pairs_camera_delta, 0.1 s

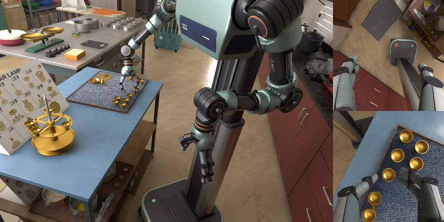R -231 -132 1383, 0 97 24, -96 7 -27, 46, tips 0 -32 146, 12 31 147, -12 31 147. L 96 172 749, -11 83 55, -43 -53 73, 126, tips 0 75 145, 12 -74 147, -12 -74 147. Base. Camera 1526, 10 -83 -55

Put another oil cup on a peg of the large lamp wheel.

R: position x=-1 y=+1 z=-2 grip=+1 index index_x=+0 index_y=+0 index_z=+0 middle middle_x=+0 middle_y=+0 middle_z=+0 | L: position x=+0 y=+0 z=+0 | base forward=+0 left=+0 turn_left=+0.0
